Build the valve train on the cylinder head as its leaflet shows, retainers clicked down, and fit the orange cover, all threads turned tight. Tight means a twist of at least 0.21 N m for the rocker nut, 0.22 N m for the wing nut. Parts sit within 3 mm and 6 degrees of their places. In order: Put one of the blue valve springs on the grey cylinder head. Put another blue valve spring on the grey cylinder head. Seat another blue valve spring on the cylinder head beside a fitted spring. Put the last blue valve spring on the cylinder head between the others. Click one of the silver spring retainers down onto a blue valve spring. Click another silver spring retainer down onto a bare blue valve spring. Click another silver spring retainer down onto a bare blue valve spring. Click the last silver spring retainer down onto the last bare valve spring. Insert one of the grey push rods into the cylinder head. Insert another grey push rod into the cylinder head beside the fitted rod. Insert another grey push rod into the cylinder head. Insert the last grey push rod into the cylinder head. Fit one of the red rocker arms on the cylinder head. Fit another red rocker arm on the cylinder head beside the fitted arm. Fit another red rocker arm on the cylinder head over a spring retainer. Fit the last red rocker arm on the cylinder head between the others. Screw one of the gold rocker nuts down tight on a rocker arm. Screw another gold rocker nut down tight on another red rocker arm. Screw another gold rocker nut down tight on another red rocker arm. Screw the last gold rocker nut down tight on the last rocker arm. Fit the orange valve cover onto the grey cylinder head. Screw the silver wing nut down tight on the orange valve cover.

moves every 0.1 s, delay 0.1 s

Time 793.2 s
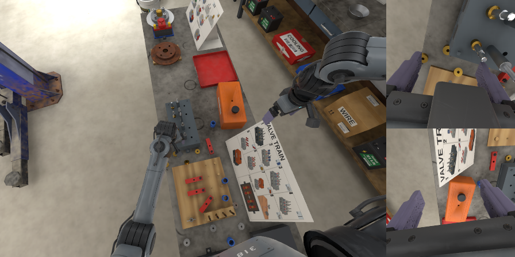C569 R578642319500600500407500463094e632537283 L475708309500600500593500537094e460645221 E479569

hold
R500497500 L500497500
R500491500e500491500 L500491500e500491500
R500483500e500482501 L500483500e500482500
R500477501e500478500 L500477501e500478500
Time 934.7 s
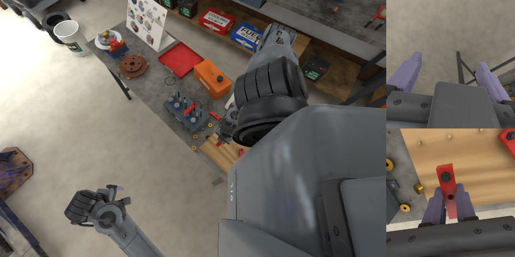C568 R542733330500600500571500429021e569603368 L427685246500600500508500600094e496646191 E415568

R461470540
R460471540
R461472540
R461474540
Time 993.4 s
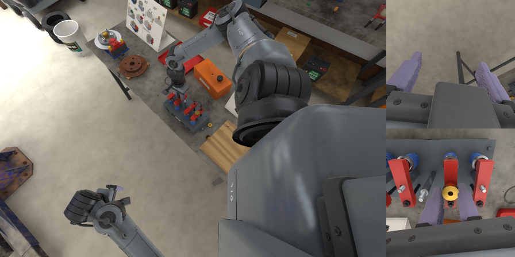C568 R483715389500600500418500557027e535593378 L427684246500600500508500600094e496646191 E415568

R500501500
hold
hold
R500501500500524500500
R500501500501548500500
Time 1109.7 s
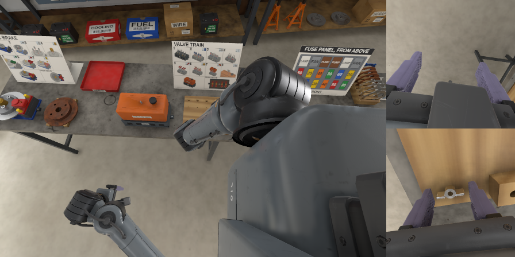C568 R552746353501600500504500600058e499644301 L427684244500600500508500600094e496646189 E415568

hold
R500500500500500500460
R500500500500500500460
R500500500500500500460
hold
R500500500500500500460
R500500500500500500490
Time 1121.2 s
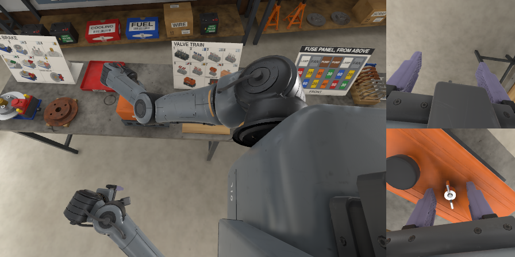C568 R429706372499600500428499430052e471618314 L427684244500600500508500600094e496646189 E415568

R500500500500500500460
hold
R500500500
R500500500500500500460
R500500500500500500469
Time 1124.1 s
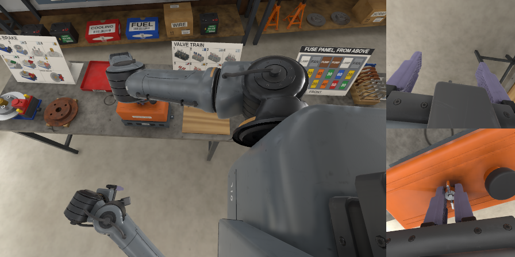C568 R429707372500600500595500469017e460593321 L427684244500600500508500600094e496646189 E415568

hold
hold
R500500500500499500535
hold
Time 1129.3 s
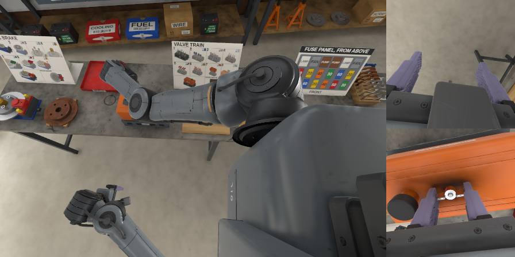C568 R429707372500600501401500514043e468614314 L427684244500600500508500600094e496646189 E415568

R498500498498554501500
R498500498499554501500
R498500499499555501500
R498500499499554501500
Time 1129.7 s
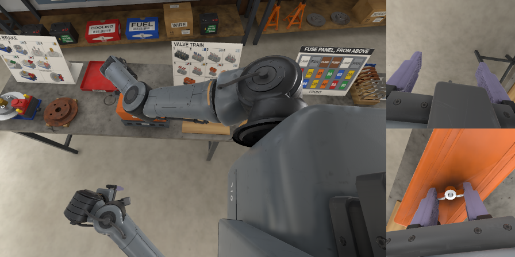C568 R429707372500600500444500583043e466610314 L427684244500600500508500600094e496646189 E415568

R498500499499554501500
R498500499499554501500
R498500499499554501500
R498500500499555501500
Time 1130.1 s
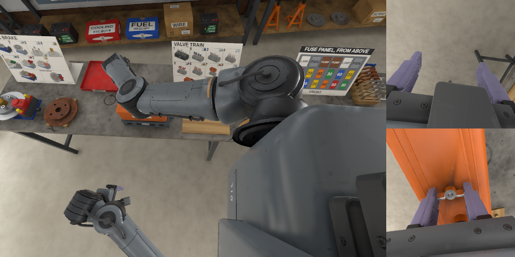C568 R429707372500600500524500597043e463605315 L427684244500600500508500600094e496646189 E415568

R498500500499554501500
R498500500499554501500e495484508
R498500500499554501500
R498500500499555501500
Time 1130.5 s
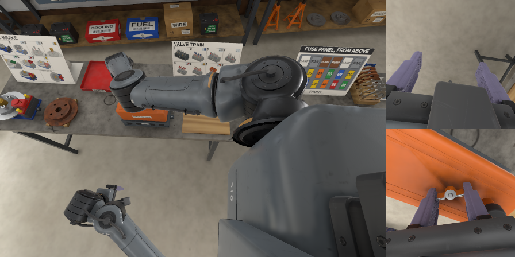C568 R429707372500600500588500547043e461599317 L427684244500600500508500600094e496646189 E415568

R499500501499555501500
R499500501499550501500
R499500500499531501500
hold
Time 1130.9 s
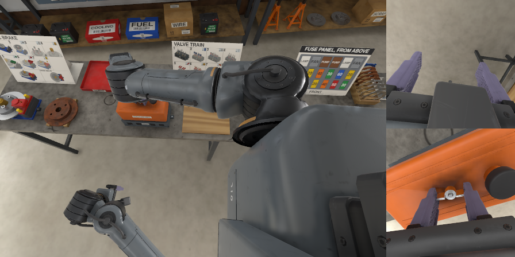C568 R429707372500600500596500472043e460593320 L427684244500600500508500600094e496646189 E415568

R499500500500501501500
hold
R499500500500500501510
R499500500500500501509
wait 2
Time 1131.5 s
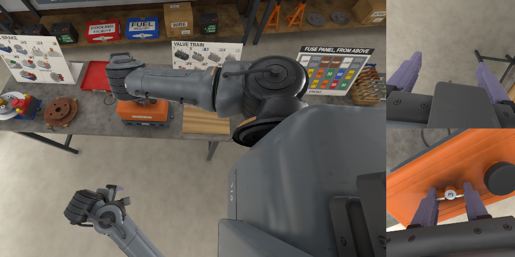C568 R429707372500600500595500469045e460592321 L427684244500600500508500600094e496646189 E415568

R501500501500496500500
R501499501500477500500
R500498501501456500500
R500499500501446500500
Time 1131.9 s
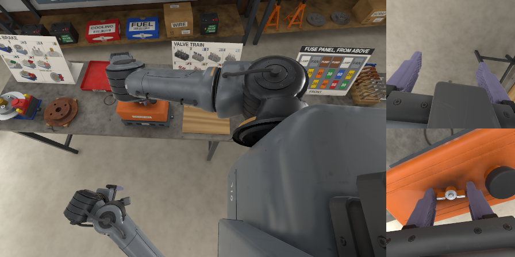C568 R429706372499600500599501484052e460593320 L427684244500600500508500600094e496646189 E415568

R500500500500445500500
R500500500500445500500
R500500500500445500500
R500501500500445500500
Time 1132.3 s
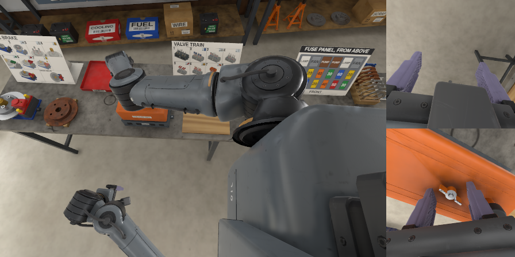C568 R429706372499600500578501563052e461599317 L427684244500600500508500600094e496646189 E415568

R500501500500445501500
R500500500500445501500
R500500500501445500500
R500500500501445500500
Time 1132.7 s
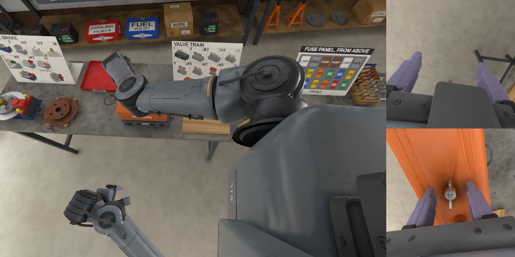C568 R429706372499600499503501600052e463605316 L427684244500600500508500600094e496646189 E415568

R500500500500445500500
R500500500500445500500
R500500500501445501500
R500500500501446501500
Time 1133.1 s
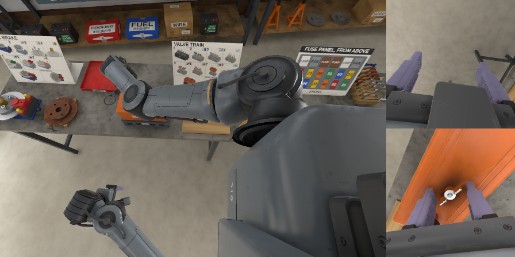C568 R429706372499600500426500567052e466610315 L427684244500600500508500600094e496646189 E415568

R500501500500445500500
R500500500500445500500
R500500500501445500500
R500501500501445500500
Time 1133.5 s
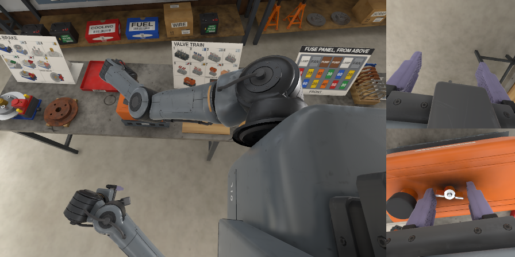C568 R429706372499600499401499489052e468615314 L427684244500600500508500600094e496646189 E415568

R500501500500445500500
R500500501501445500500
R500501500501449500500
R500502499500469500500
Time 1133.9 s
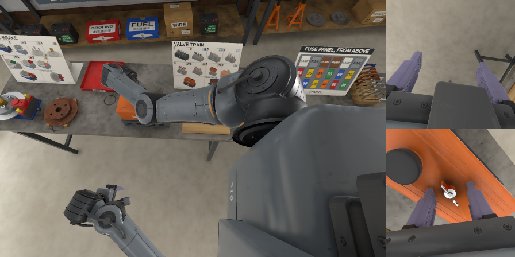C568 R429706372499600500444500417052e472620314 L427684244500600500508500600094e496646189 E415568

R500501501500490500500
R500500500
hold
R500500500500500500460
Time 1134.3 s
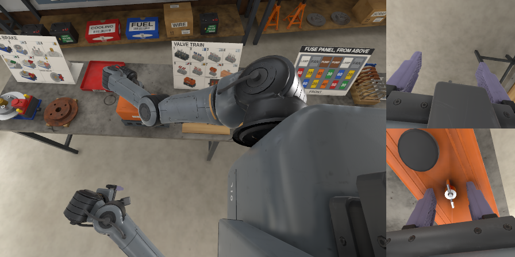C568 R429707372499600500469500405052e473621314 L427684244500600500508500600094e496646189 E415568

R500500501500500500460
R500500500500500500460
hold
R500500500500500500462
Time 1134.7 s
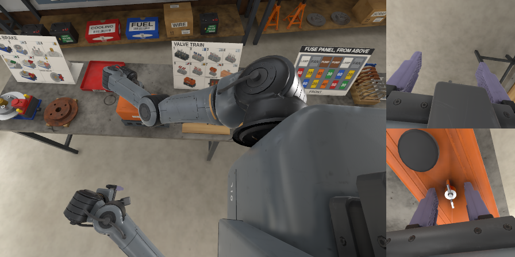C568 R429707372499600500469500405038e473621314 L427684244500600500508500600094e496646189 E415568

hold
hold
hold
hold
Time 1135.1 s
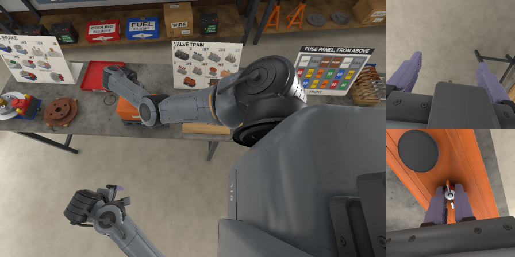C568 R429707372499600500469500405017e473621314 L427684244500600500508500600094e496646189 E415568

hold
R499500500500504500500
R499500500500524500500
R500500500500544500500e492489499
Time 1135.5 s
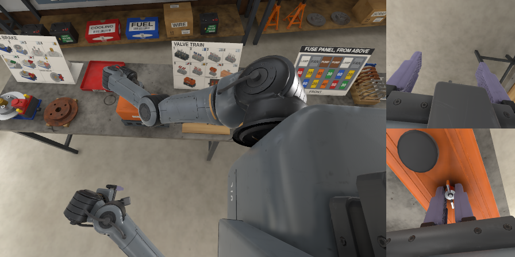C568 R429707372500600500466500406017e473621314 L427684244500600500508500600094e496646189 E415568

R500500500499553500500
R499500500499554501500
R499500500499555501500
R499500500499555500500
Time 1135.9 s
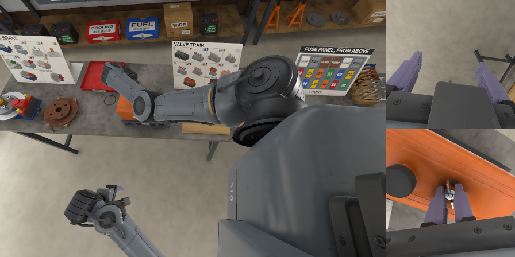C568 R429707372500600500411500454017e470617314 L427685244500600500508500600094e496646189 E415568

R499500499499554500500
R499500499500554501500
R499499500500555501500
R499499500499555501500
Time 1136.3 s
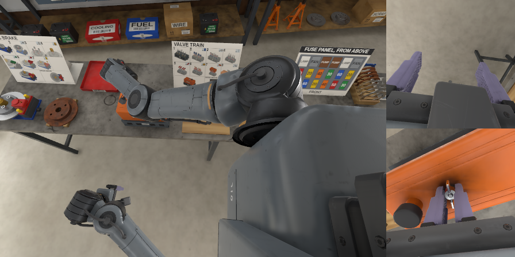C568 R429707372500600500407500536017e467613314 L427684244500600500508500600094e496646189 E415568

R498500500499554501500
R498500500499554500500
R498500500499554500500
R498500500500554501500
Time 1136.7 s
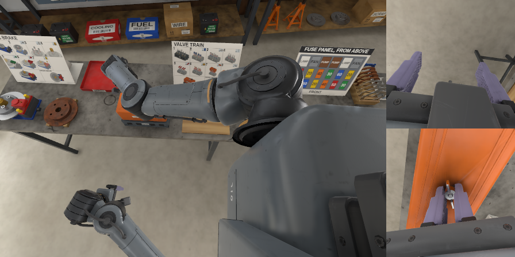C568 R429707372500600500464500593017e465608316 L427684244500600500508500600094e496646189 E415568

R498500500500555501500
R498500501500555500500
R498500501500554500500
R498500501500554501500
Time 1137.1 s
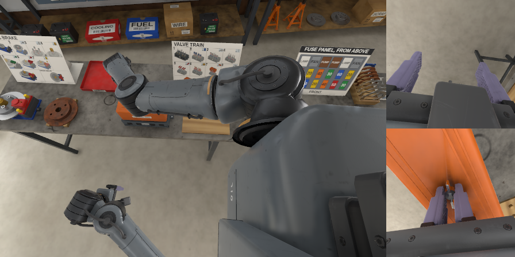C568 R429707372500600500546500589017e463603317 L427684244500600500508500600094e496646189 E415568

R498499501500555501500
R499499501500551501500
R499499501500531501500
hold
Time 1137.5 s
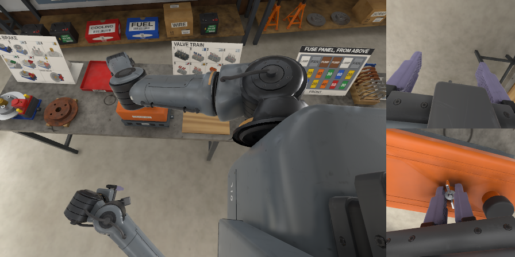C568 R429707372500600500596500527017e461598318 L427684244500600500508500600094e496646189 E415568

hold
hold
R499499501500517500500
R499499501499534500500
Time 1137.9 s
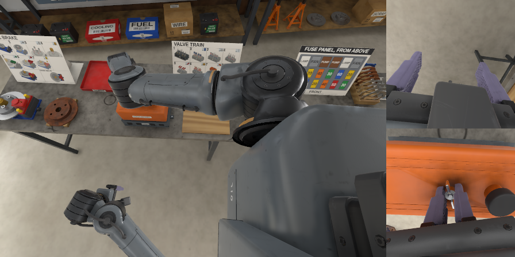C568 R429707372500600500598500518017e461597319 L427684244500600500508500600094e496646189 E415568

R499499501499537501500
R499499500500535501500
R499500499500534500500
R499500499500531500500
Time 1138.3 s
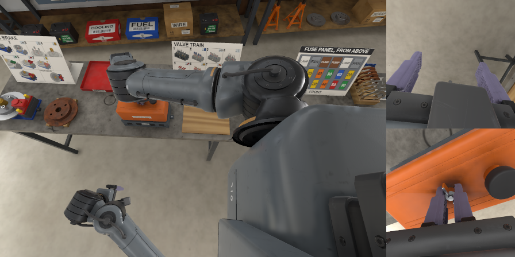C568 R429707372499600500594501466016e460593321 L427684244500600500508500600094e496646189 E415568

R499500499500519500500
R498499499500507501500
hold
hold
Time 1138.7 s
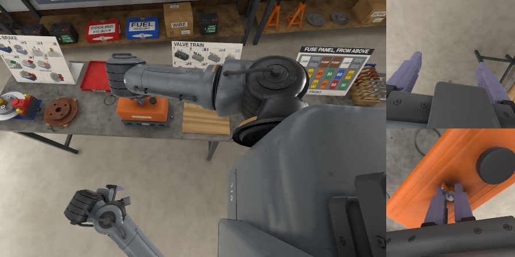C568 R429707372500600500580500441016e460591322 L427684244500600500508500600094e496646189 E415568

R498499499500501501538
hold
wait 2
R499500500
hold
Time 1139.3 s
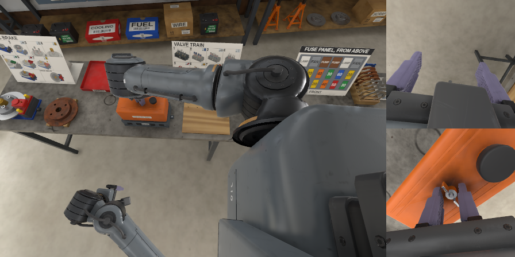C568 R428707372499600500580501440034e460591322 L427684244500600500508500600094e496646189 E415568

hold
hold
R500499500
R500493500
R500486500
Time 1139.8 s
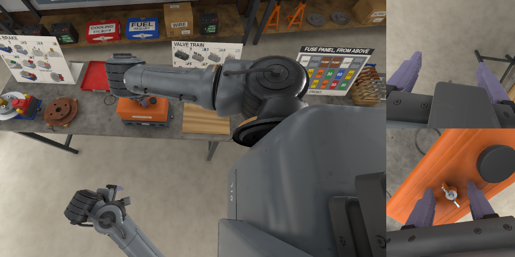C568 R429707372499600500580501440054e460591322 L427684244500600500508500600094e496646189 E415568

R500474500
R500464500
R500457500
R501457500
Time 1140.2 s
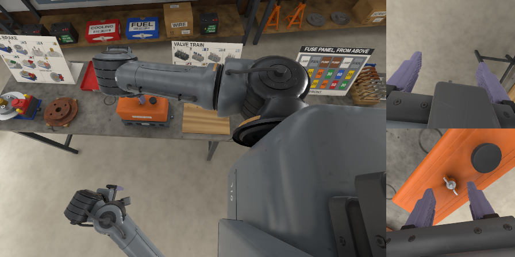C568 R429696372498600500580501440054e456582318 L427684244500600500508500600094e496646189 E415568

R500465500
R500476500499500499500
R501488500
hold
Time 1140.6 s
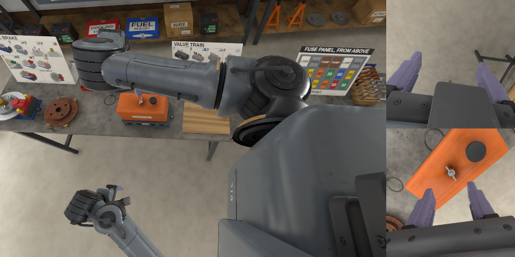C568 R429680372499600500580501440054e454571314 L427684244500600500508500600094e496646189 E415568

R500500500
hold
hold
hold
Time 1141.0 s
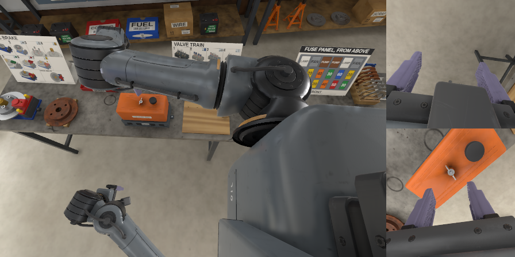C568 R429679372499600499580500440054e454571314 L427684244500600500508500600094e496646189 E415568

hold
hold
hold
hold
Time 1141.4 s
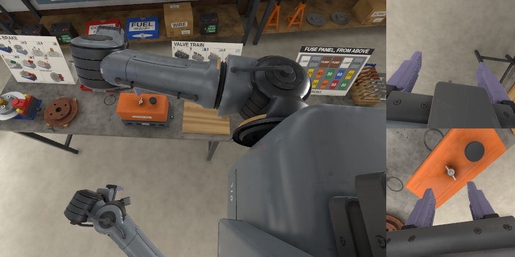C568 R429679372499600499580500440054e454571314 L427684244500600500508500600094e496646189 E415568

hold
hold
hold
hold
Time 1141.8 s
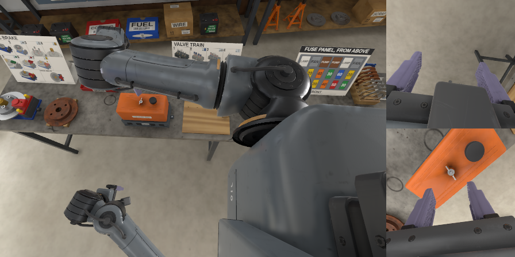C568 R429680372499600499580500440054e454571315 L427684244500600500508500600094e496646189 E415568

done
